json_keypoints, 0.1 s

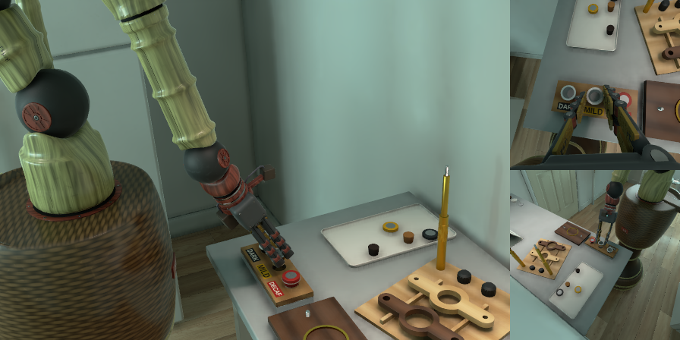R 411 -8 836, 41 22 -89, 46 -89 -1, 35. Camera 366 -1098 1584, 2 89 -46, 100 -6 -8
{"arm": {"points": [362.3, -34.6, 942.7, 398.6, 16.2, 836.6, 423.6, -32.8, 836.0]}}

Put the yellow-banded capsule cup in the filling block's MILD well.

{"arm": {"points": [361.7, -34.2, 934.8, 398.8, 15.1, 828.6, 422.5, -31.3, 828.1]}}
